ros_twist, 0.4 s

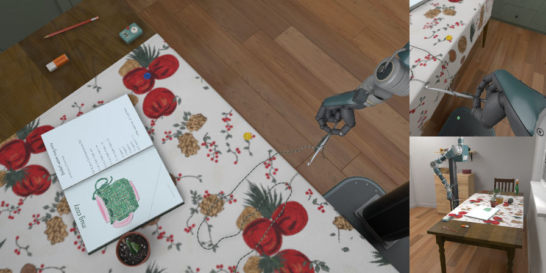R 65 -288 756, 39 41 -82, 16 -91 -38, 0, tips 18 37 106, 20 52 109, 6 45 63, -10 43 56, -22 42 51. Camera 521 -145 1669, -19 -33 -92, -81 58 -4

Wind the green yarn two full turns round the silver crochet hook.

twist: {linear: {x: 0.010, y: -0.112, z: 0.034}, angular: {x: 0.02, y: -0.04, z: -0.56}}
gripper: {position: 0.000}
thumb: {thumb_x: 0.000, thumb_y: 0.000, thumb_z: 0.000}
index: {index_x: 0.000, index_y: 0.000, index_z: 0.000}
middle: {middle_x: 0.000, middle_y: 0.000, middle_z: 0.000}
ring: {ring_x: 0.000, ring_y: 0.000, ring_z: 0.000}
little: {little_x: 0.000, little_y: 0.000, little_z: 0.000}
